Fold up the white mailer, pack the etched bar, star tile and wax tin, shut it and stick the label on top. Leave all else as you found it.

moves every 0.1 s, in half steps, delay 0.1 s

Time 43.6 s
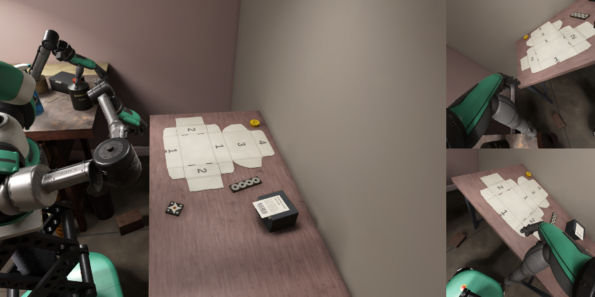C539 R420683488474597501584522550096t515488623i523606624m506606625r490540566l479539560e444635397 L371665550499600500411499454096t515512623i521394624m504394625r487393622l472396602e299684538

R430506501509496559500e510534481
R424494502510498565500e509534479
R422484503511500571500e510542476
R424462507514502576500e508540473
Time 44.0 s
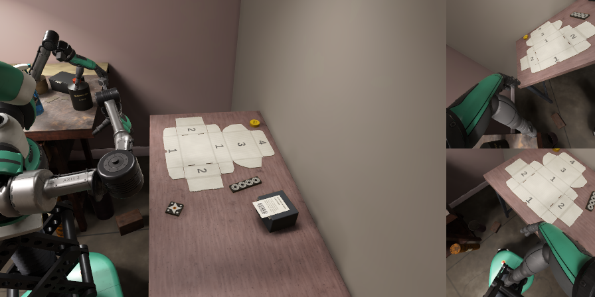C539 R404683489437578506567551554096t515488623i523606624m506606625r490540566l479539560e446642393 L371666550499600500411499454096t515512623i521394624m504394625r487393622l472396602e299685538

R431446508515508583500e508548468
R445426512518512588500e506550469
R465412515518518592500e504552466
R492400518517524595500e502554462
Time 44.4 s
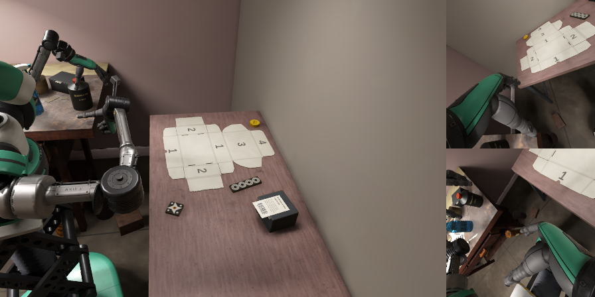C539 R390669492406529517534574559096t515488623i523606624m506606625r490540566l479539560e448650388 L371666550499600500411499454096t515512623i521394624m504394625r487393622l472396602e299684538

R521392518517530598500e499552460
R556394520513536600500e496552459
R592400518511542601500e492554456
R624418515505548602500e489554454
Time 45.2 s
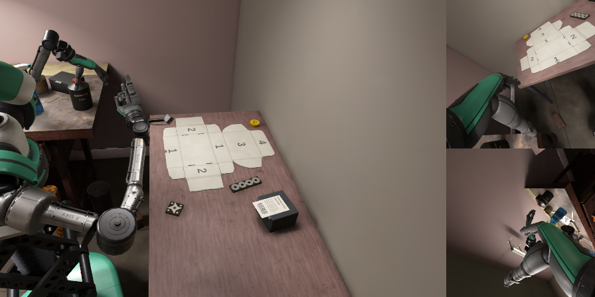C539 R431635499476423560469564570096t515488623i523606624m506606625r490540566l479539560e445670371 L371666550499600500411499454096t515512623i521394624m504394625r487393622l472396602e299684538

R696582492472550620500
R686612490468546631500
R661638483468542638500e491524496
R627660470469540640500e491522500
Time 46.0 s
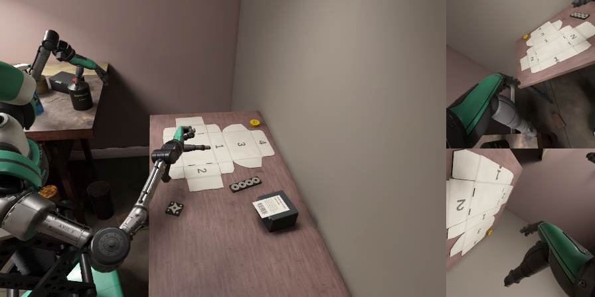C539 R491690486582532548447508585096t515488623i523606624m506606625r490540566l479539560e440680365 L371666550499600500411499454096t515512623i521394624m504394625r487393622l472396602e299684538

R509592416471516584500e488520495
R486574419475506580500e490520494
R467552427481496574500e490516494
R455534433487490568500e490516494
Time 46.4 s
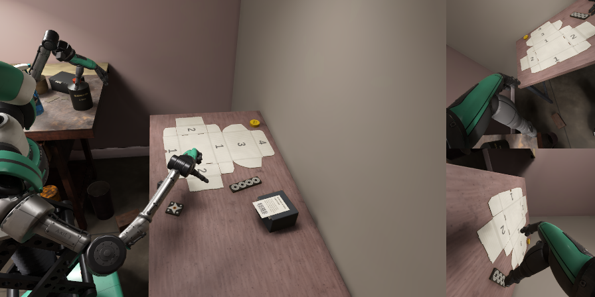C539 R490710468552580530454496589096t515488623i523606624m506606625r490540566l479539560e438685363 L371666550499600500411499454096t515512623i521394624m504394625r487393622l472396602e299684538

R451516440493486563500e491514496
R449506444496484556500e491514496
R454492448502482549500e491512496
R459484454505480543500e492510498
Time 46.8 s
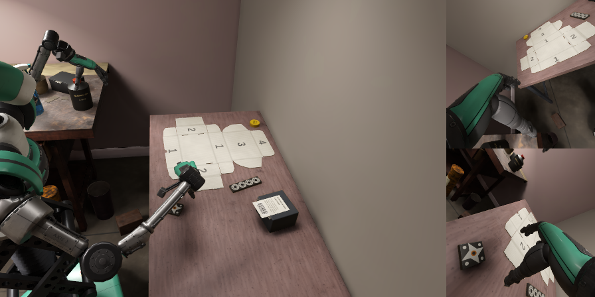C539 R478714456510595530450479584096t515488623i523606624m506606625r490540566l479539560e436688362 L371666550499600500411499454096t515512623i521394624m504394625r487393622l472396602e299684538

R465482457507482537500e495508498
R471482463507484530500e496506497
R476482468506486524500e496506497
R482484476508488519500
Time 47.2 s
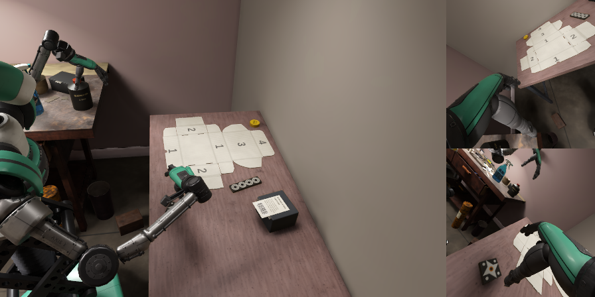C539 R470710448483592535448462576096t515488623i523606624m506606625r490540566l479539560e434690360 L371666550499600500411499454096t515512623i521394624m504394625r487393622l472396602e299684538

R488488482505490513500
R492492489503494510500
hold
hold
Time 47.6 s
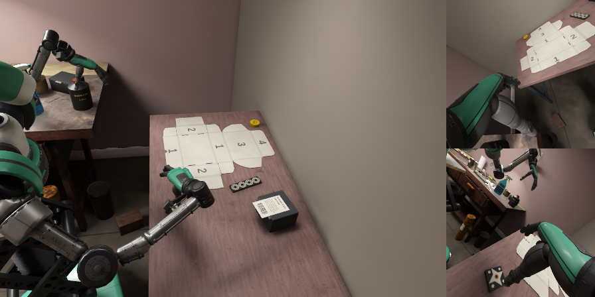C539 R467707444473589537447455572096t515488623i523606624m506606625r490540566l479539560e433691360 L371666550499600500411499454096t515512623i521394624m504394625r487393622l472396602e299684538

hold
R500502500497504499500t500504501i500493501m500496500
R501506502495510498500t500509501i500492501m500491500
R500512504489518497500t500511501i500493501m500489500
R500514504486526496500t500506500i501495500m500495500
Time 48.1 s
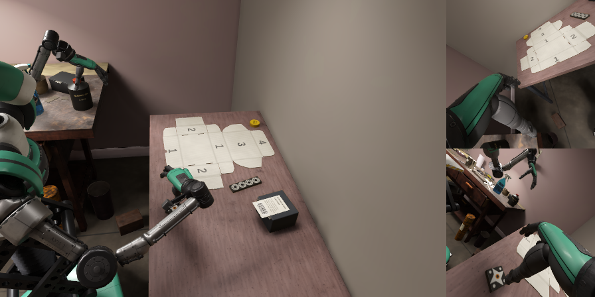C539 R467708445474590536450456574093t515492624i523599625m506602625r490540566l479539560e433691359 L371666550499600500411499454096t515512623i521394624m504394625r487393622l472396602e299684538

R498518505485530497500t500501500i500499500
R499520507485532497500t500508501i500495500m500496500r500501499l500500499
R500520509483532498500t500501500i500499500m500498500r500501500
R499518507482532496500
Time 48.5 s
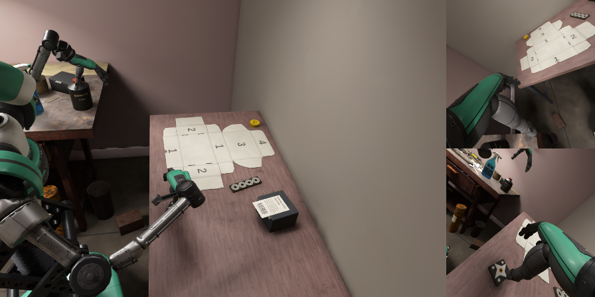C539 R467712446483594530465466587081t515499625i523595626m506596625r490540566l479539560e430691354 L371666550499600500411499454096t515512623i521394624m504394625r487393622l472396602e299684538

R499520507482532496500
R499520507482532496500
R500520509484532495500
R500520509482532496500
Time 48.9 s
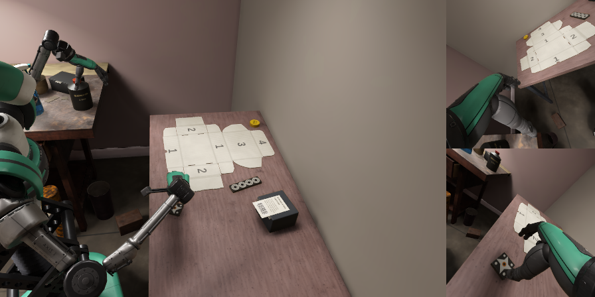C539 R467716447491598520485479597080t515500624i524594626m506594625r490541566l478539559e429690350 L371666550499600500411499454096t515512623i521394624m504394625r487393622l472396602e299684538

R500522509483532498500
R501520511483530498500
R500520509484530495500
R499518510485528497500
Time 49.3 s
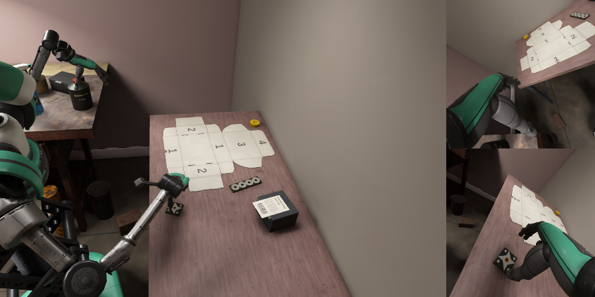C539 R468721448497600509507491599080t515499624i524594626m506594625r490541566l478539559e429690349 L371666550499600500411499454096t515512623i521394624m504394625r487393622l472396602e299684538

R499514507487522498500
R500508504492514498500
R501504502496508497500
hold
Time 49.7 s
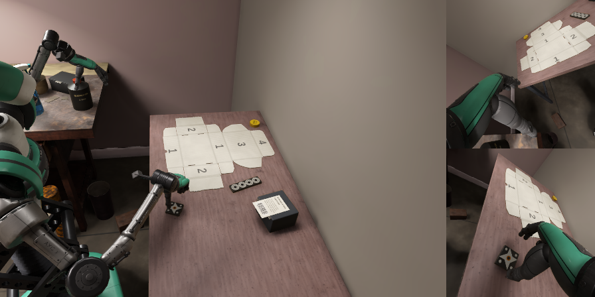C539 R468724449500600500523500597080t515499624i524594626m506594625r490541566l478539559e430690351 L371666550499600500411499454096t515512623i521394624m504394625r487393622l472396602e299684538

hold
hold
R500512496
R502526495498502501500
R501542493498504501500
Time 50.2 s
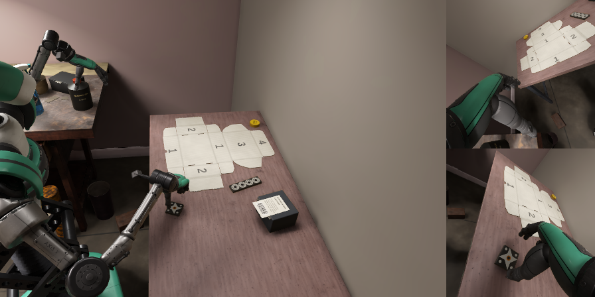C539 R468725449501600500524500597080t515499624i524594626m506594625r490541566l478539559e430690351 L371666550499600500411499454096t515512623i521394624m504394625r487393622l472396602e299684538

R501546493500504500500
R502544495
R501536497
R500526500
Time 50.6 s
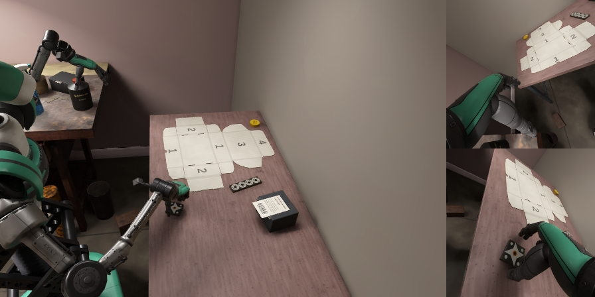C539 R469734448500600500526500596080t515499624i524594626m506594625r490541566l478539559e427693350 L371666550499600500411499454096t515512623i521394624m504394625r487393622l472396602e299684538

R498518501
R500508500
R500502500
hold
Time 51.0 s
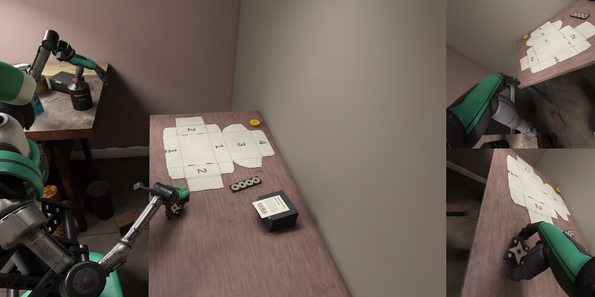C539 R469738448500600500526500597080t515499624i524594626m506594625r490541566l478539559e427694350 L371666550499600500411499454096t515512623i521394624m504394625r487393622l472396602e299684538

hold
Rt500506500i500495500m500494500
Rt500512500i500490500m500489500
Rt500513500i500489500m500488500
R500502500t500513500i500489500m500488500
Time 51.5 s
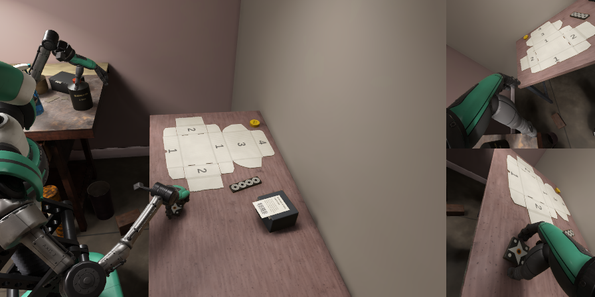C539 R469738448500600499526500597066t515505624i524587626m506586625r490541566l478539559e427694350 L371666550499600500411499454096t515512623i521394624m504394625r487393622l472396602e299684538

Rt500512500i500489500m500488500
Rt500511500i500488500m500489500
Rt500499500i500500499m501500500
Rt500507500i500499500m500499499r500500499
Rt501515498i499497499m500496498r500500497l501500497
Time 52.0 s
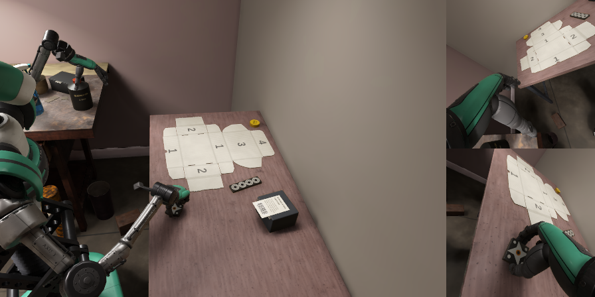C539 R469737448500600500526500597052t515511624i524577625m506577626r490541566l478539559e427694350 L371666550499600500411499454096t515512623i521394624m504394625r487393622l472396602e299684538

Rt501519498i499493499m500493498
Rr500500497
Rt501519498i499490499m500490498r500500497l500500498
Rl500500498
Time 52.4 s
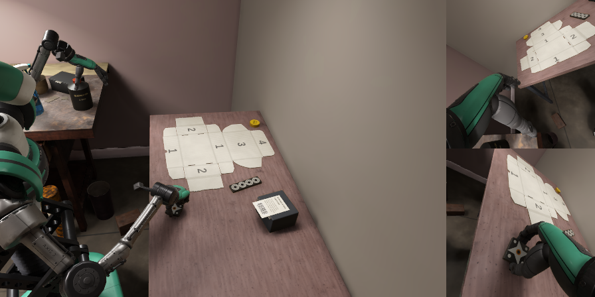C539 R469738448500600499526501596049t515513624i523577625m506577625r490541562l479539556e427694350 L371666550499600500411499454096t515512623i521394624m504394625r487393622l472396602e299684538

Rr500500497l500501498
Rr500500497l501501498
hold
Ri500492499r500501497l500501498
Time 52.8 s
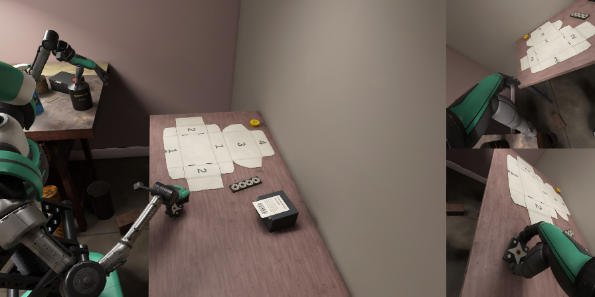C539 R469737448500600499526501596049t515512624i523576626m506576625r491540559l479540553e427694350 L371666550499600500411499454096t515512623i521394624m504394625r487393622l472396602e299684538

hold
hold
Rr499501499l500501499
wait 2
R500500500
R500494500
R500484500
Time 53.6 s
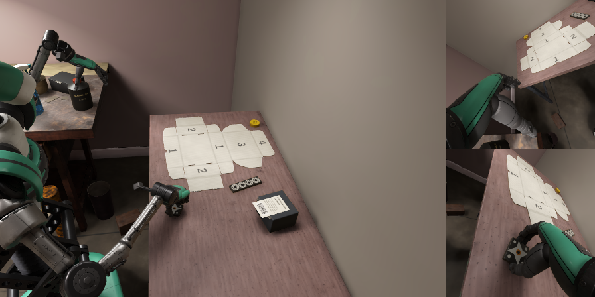C539 R469737448500600499526501597049t515513625i524576626m506577625r490542556l478542551e427694350 L371666550499600500411499454096t515512623i521394624m504394625r487393622l472396602e299684538

R500468500
R500462500
R500466500
R500478500
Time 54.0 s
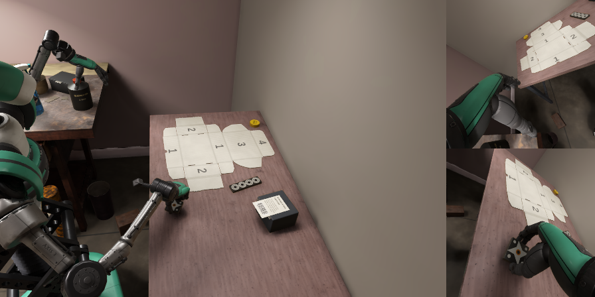C539 R469732448500600500526500596049t515513625i524577626m507577626r490542556l478542551e428692350 L371666550499600500411499454096t515512623i521394624m504394625r487393622l472396602e299684538

hold
hold
Rt502520497r500501499
hold
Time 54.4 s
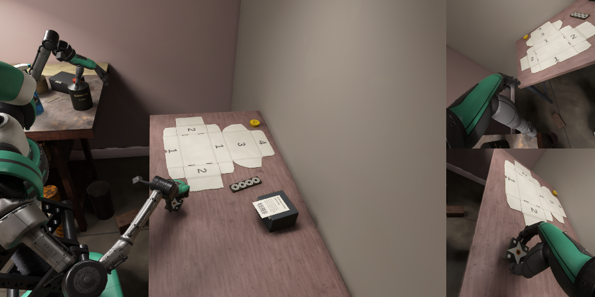C539 R469730448500600500526500596049t515513625i524577626m507577626r490542556l478542551e428692350 L371666550499600500411499454096t515512623i521394624m504394625r487393622l472396602e299684538

R500498491500502500500
R502498474500506500500
R507500446500514500500
R510502417500520500500
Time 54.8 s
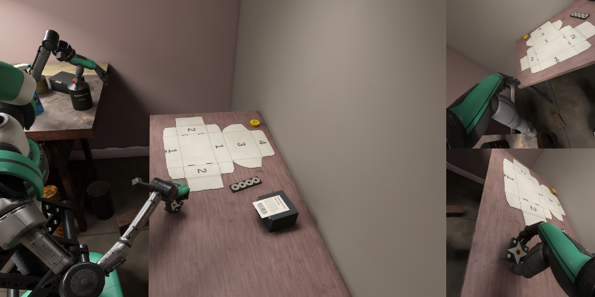C539 R469730445500600500529500596049t516513625i524577626m507577626r490543556l478542551e427691348 L371666550499600500411499454096t515512623i521394624m504394625r487393622l472396602e299684538

R512502396501524502500e468446412
R512502389501526502500e465428410
R515502385500528500500e463414415
R515504385500528500500e464398426
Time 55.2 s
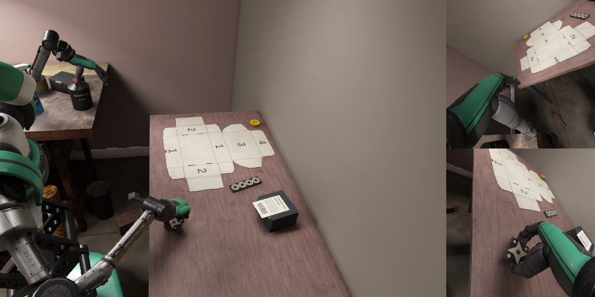C539 R471731424500600500545500589049t516513625i524577626m507577626r490543556l478542551e421681331 L371665550499600500411499454096t515512623i521394624m504394625r487393622l472396602e299684538

R513504386498528501500e471376438
R514502388498526501500
R514502388498526501500
R514502388498526501500
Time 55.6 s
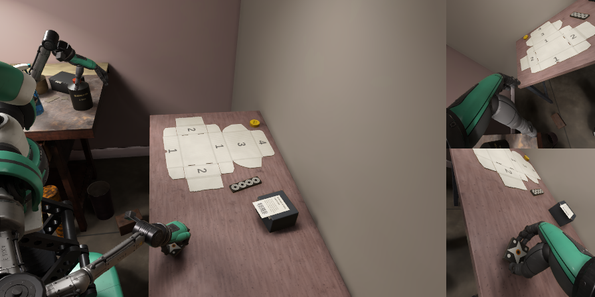C539 R474732401500600500561500579049t516513625i524577626m507577626r490543556l478542551e415657318 L371666550499600500411499454096t515512623i521394624m504394625r487393622l472396602e299684538

R513502390498526501500
R512506396498524501500
R511512415500518500500
R507520437500512500500
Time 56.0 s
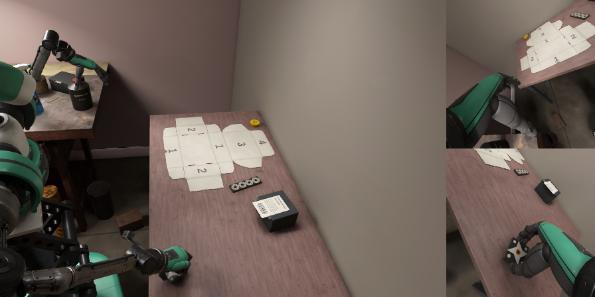C539 R477733379500600500575501567049t516513625i524577626m507577626r490543556l478542551e411635318 L371666550499600500411499454096t515512623i521394624m504394625r487393622l472396602e299684538

R506522460
R502518478
R500510491
hold
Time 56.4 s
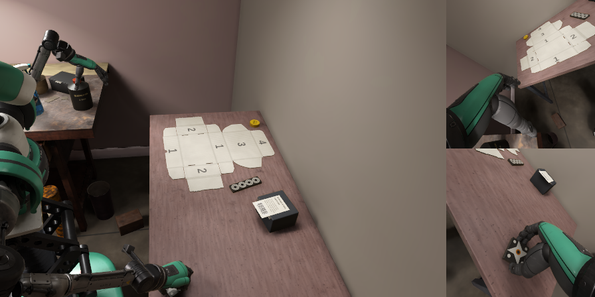C539 R478737372500600500577500564049t516513625i524577626m507577626r490543556l478542551e411633318 L371666550499600500411499454096t515512623i521394624m504394625r487393622l472396602e299684538

hold
hold
R500498500
hold
hold
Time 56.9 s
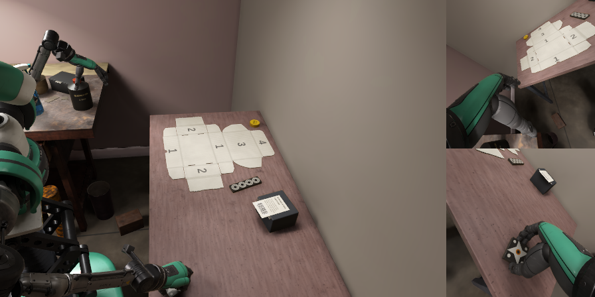C539 R478737372499600500577501564049t516513625i524577626m507577626r490543556l478542551e411633318 L371666550499600500411499454096t515512623i521394624m504394625r487393622l472396602e299684538

hold
R500500500t500516498i499492499m499492498
Rt500507499i500497499m500497499
Rt500499500i500501500m500501500
Rt500499500i500501500
Rt500499500i500502500m500502500
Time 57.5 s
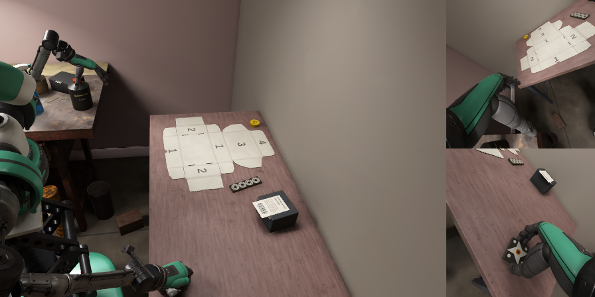C539 R478737372500600500577500564052t516511624i524578626m506578626r490543556l478542551e411633318 L371666550499600500411499454096t515512623i521394624m504394625r487393622l472396602e299684538

Rt500498500i500502500m500502500
Rt500496500i500505500m500505500r500500501
Rt500492500i500510500m500510500r500499502l500500503
Rt499495500r500498506l501498505
Rt499498500r500499504l501497504
Rr500499506l501498504
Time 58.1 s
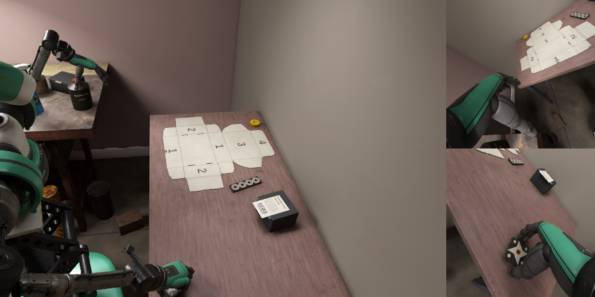C539 R478737372500600500577500564068t516504625i524588626m506587626r490541559l478541554e411633318 L371666550499600500411499454096t515512623i521394624m504394625r487393622l472396602e299684538

Rr500499505l500500503
Ri499500500l500500503
Rr500500502
hold
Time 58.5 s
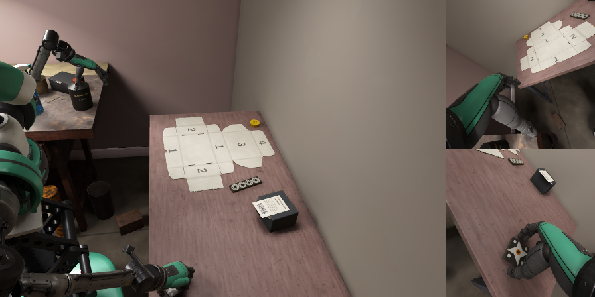C539 R478737372500600500577500564070t515505625i524589626m506589625r490540565l479540559e411633318 L371666550499600500411499454096t515512623i521394624m504394625r487393622l472396602e299684538

R500502500
hold
R499494498
R499482498
R500460500
R500442500499500498500
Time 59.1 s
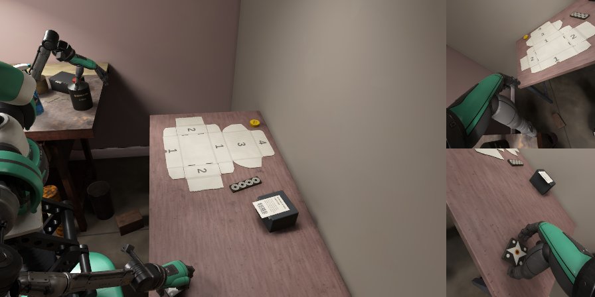C539 R477735372499600500577501564070t515504625i523589626m506589626r490540566l479539559e410632318 L371666550499600500411499454096t515512623i521394624m504394625r487393622l472396602e299684538

R501428502
R500422500
R500430500
R500448500
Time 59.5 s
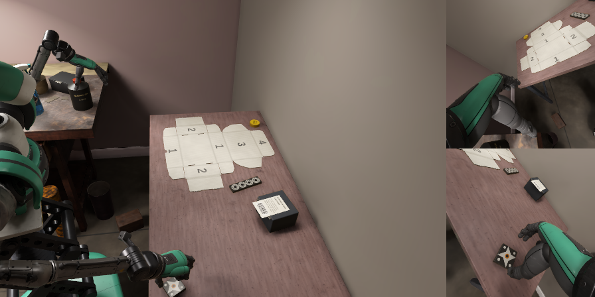C539 R477720372501600500577500564070t515505625i523589626m506589626r490540566l479539559e404624318 L371666550499600500411499454096t515512623i521394624m504394625r487393622l472396602e299684538

R500472500
hold
R502498499
hold
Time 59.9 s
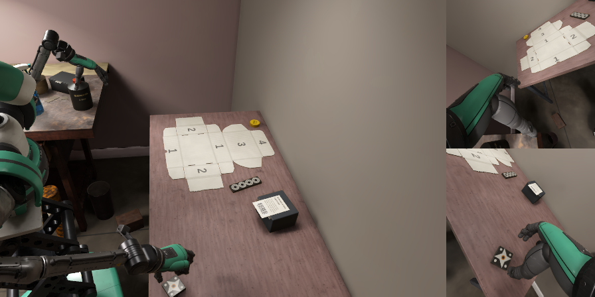C539 R477715372500600500577500564070t515505625i523589626m506589626r490540566l479539559e401622317 L371666550499600500411499454096t515512623i521394624m504394625r487393622l472396602e299684538

hold
Rt510506501i501506499m500502500r500500501
Rt539527496i501518496m500515501r500498510l500499503
Rt554552481i503540484m499538495r497519544l498503523
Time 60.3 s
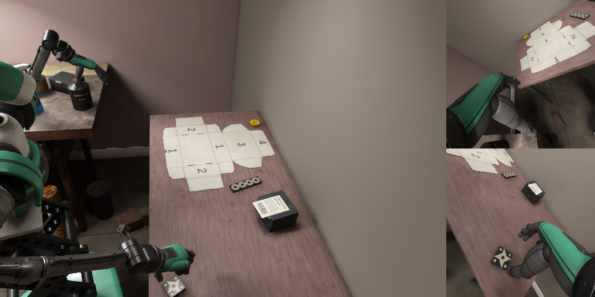C539 R478715371500600500577500564069t522508625i524593625m506591626r490540567l479539559e401622317 L371666550499600500411499454096t515512623i521394624m504394625r487393622l472396602e299684538

Rt542571463i502541479m498547487r493568551l490533544
Rt504573454i502530480m498544477r493600520l484572531
Ri501515486m499526482r495583487l483574504
Rt487522484i500504495m500509492r500530486
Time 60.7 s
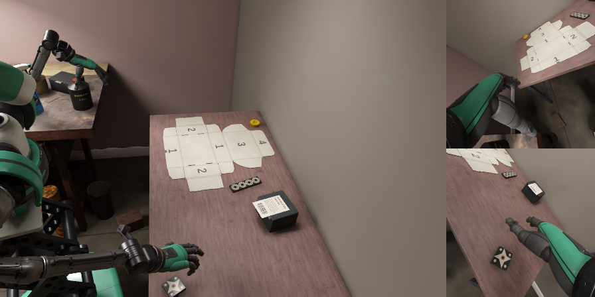C539 R478715372500600500577500564038t570589584i527638603m505645609r483621616l467590605e401622317 L371666550499600500411499454096t515512623i521394624m504394625r487393622l472396602e299684538

Rt492506497i500498502m500496504r500506495
Rt495496507i501490509m500461521r501481512l500501498
Rt489488515i502478517m500409506r504435513l504467514
Rt482481516i502475517m501400460r507404478l513428499
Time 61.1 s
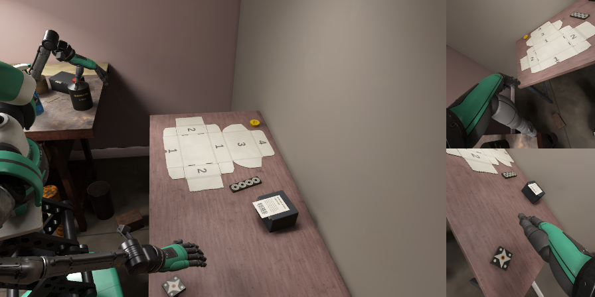C539 R478715372500600500577500564015t556599580i527634606m505624622r483626613l461615592e401622317 L371666550499600500411499454096t515512623i521394624m504394625r487393622l472396602e299684538

Rt479483511m501436442r506425446l515427467
Rt484492503i500491504r503469446l505457452
Rt492498498i500496502l505491468
Rt498497500i500498501m500500494r500500493l504501488
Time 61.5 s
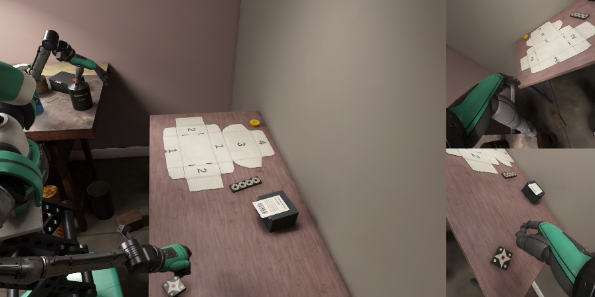C539 R478715371500600500577500564000t533582594i529611621m505539569r490537565l476536561e401622317 L371666550499600500411499454096t515512623i521394624m504394625r487393622l472396602e299684538

Rt500496502m500501495r500501495l502501496
R501500502
R506500506502500499500
R512502509504498498500t500499500
